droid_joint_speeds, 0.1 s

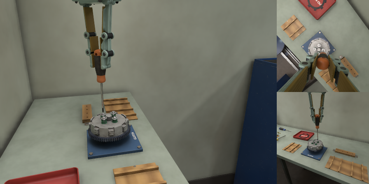R joints 1 34 96 0 50 -83, 820 -16 276, 0 0 -100, 99 -14 0, 31. Torso joints 153. Base. Camera 429 524 395, 42 -85 -32, -90 -44 0

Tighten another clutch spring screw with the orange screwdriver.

[0.00, 0.00, 0.00, -0.01, -0.01, -1.24, 0.88, 0.000, 0.000, 0.000, 0.00]
